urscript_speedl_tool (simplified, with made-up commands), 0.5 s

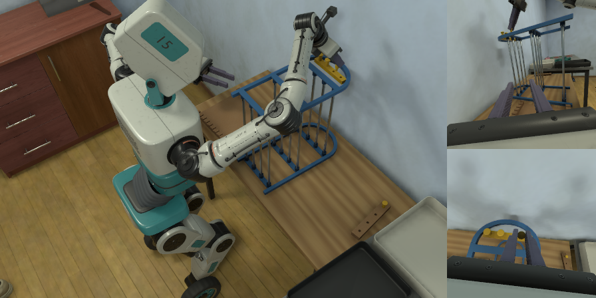R 312 1018 1181, 49 82 29, 51 0 -86, 18. L -75 1266 1384, 85 0 -53, -53 0 -85, 40. Base. Camera 2189, -6 78 63, 100 8 0

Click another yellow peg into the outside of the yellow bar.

right: speedl(in_tool([-0.004, -0.029, 0.022, 0.01, 0.00, -0.02]), a=5)
right: rq_move(255)
left: speedl(in_tool([0.000, 0.000, 0.000, 0.00, 0.00, 0.00]), a=5)
left: rq_move(175)
set_base([0.000, 0.000, 0.000])
